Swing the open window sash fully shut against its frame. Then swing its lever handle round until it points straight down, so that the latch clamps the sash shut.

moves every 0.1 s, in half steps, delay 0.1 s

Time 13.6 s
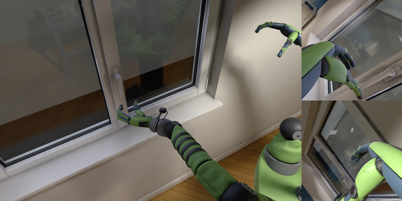C545 R616628459410514458456462581118t515472641i523610644m506610644e752682433 L467692435455508589589502545061t514498645i523422643m506422643e556668315

hold
hold
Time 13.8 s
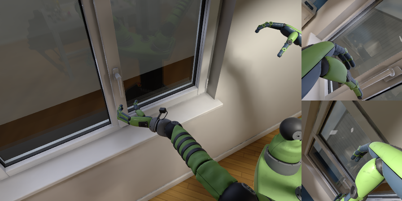C545 R616628459410514458456462581118t515472641i523610644m506610644e752682433 L467692435455508589589502545061t514498645i523422643m506422643e556668315

hold
hold
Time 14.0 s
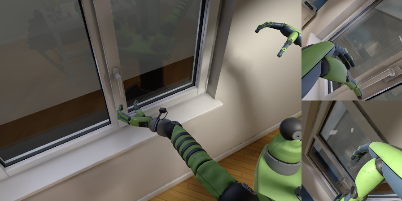C545 R616628459410514458456462581118t515472641i523610644m506610644e752682433 L467692435455508589589502545061t514498645i523422643m506422643e556668315

hold
hold
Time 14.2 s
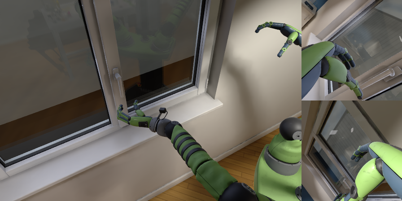C545 R616628459410514458456462581118t515472641i523610644m506610644e752682433 L467692435455508589589502545061t514498645i523422643m506422643e556668315

done
